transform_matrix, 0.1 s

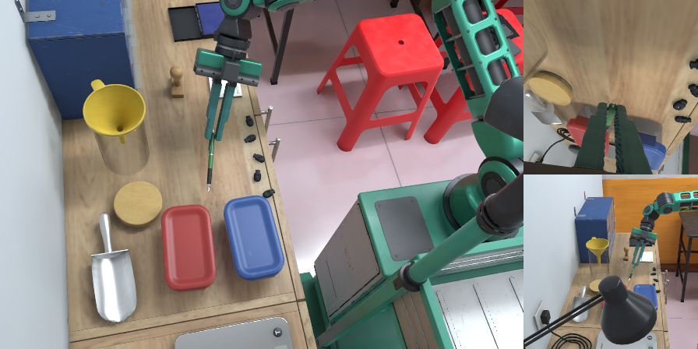R 489 523 92, -63 28 -72, -19 -96 -22, 11. Camera -48 634 997, 42 -19 -89, -20 -97 12
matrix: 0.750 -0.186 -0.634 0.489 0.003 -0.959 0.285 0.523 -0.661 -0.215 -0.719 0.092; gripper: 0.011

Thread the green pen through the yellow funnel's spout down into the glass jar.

matrix: 0.816 -0.106 -0.569 0.493 0.109 -0.937 0.331 0.536 -0.568 -0.332 -0.753 0.121; gripper: 0.000
